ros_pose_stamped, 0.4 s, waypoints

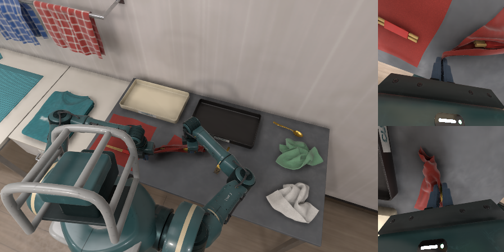R 481 -77 43, -1 1 -100, -91 -42 0, 8. L 368 118 47, 1 -1 -100, 26 -97 2, 3. Base. Camera -62 -287 1122, 52 21 -83, 34 -94 -3
right_pose: {position: {x: 0.4809, y: -0.0774, z: 0.0435}, orientation: {x: -0.842, y: 0.539, z: 0.007, w: 0.002}}
right_gripper: {position: 0.0085}
left_pose: {position: {x: 0.3681, y: 0.1182, z: 0.0467}, orientation: {x: 0.992, y: 0.129, z: 0.006, w: 0.008}}
left_gripper: {position: 0.0027}
base: {forward: 0.0000, left: 0.0000, turn_left: 0.000}

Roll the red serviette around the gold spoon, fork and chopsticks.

right_pose: {position: {x: 0.4866, y: -0.0878, z: 0.0415}, orientation: {x: -0.837, y: 0.546, z: -0.001, w: -0.002}}
right_gripper: {position: 0.0000}
left_pose: {position: {x: 0.3662, y: 0.1220, z: 0.0457}, orientation: {x: 0.991, y: 0.134, z: 0.002, w: 0.001}}
left_gripper: {position: 0.0000}
base: {forward: 0.0001, left: -0.0001, turn_left: 0.000}
